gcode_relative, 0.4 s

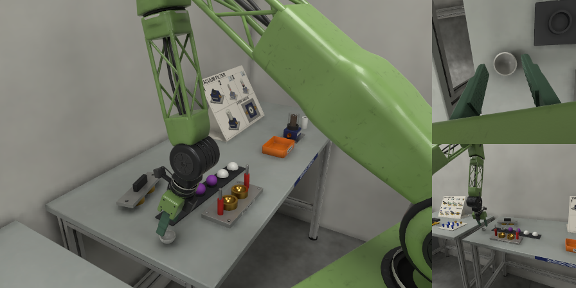R 618 190 53, 32 21 -92, 55 -83 0, 53. Camera -52 465 611, 77 -49 -41, -54 -84 0

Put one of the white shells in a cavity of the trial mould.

G91 G1 X0.8 Y0.7 Z-4.7 A0.3 B0.0 C0.0 S53.4
